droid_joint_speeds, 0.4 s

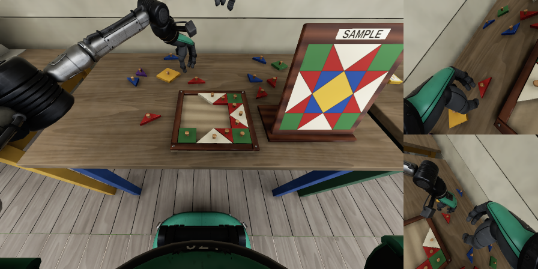R joints 117 25 -75 68 85 -79 14, 650 -60 304, 0 0 -100, 87 50 0, 29, tips 15 25 124, 24 69 125, 6 69 125, -10 40 66, -21 39 60. L joints 93 21 -73 61 71 -61 8, 711 59 93, 0 -1 -100, -87 50 0, 28, tips 15 -25 125, 24 -68 126, 6 -68 126, -10 -40 66, -22 -39 59. Torso joints 174. Base. Head 0 44. Camera 171 1 403, 55 0 -83, 0 -100 0

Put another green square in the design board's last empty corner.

[0.00, -0.01, 0.00, 0.00, 0.00, 0.00, 0.01, 0.70, 0.000, 0.000, 0.000, 0.000, 0.000, 0.000, 0.000, 0.000, 0.000, 0.000, 0.000, 0.000, 0.000, 0.000, 0.000, 0.00, 0.01, 0.00, 0.01, 0.00, 0.00, 0.00, 0.71, 0.000, 0.000, 0.000, 0.000, 0.000, 0.000, 0.000, 0.000, 0.000, 0.000, 0.000, 0.000, 0.000, 0.000, 0.000, 0.000, 0.064, -0.075, -0.086, 0.00, 0.00]
